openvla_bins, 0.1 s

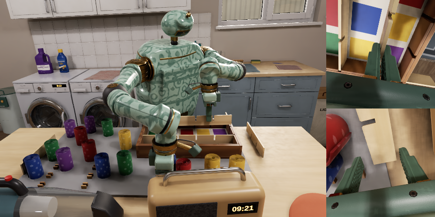R 10 226 665, 3 93 37, -7 37 -92, 58. L 192 40 952, 7 93 37, 8 -37 92, 4. Base. Camera 504, -4 -93 -37

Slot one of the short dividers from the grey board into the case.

128 128 128 128 128 128 134 127 129 128 128 128 128 0 128 128 128
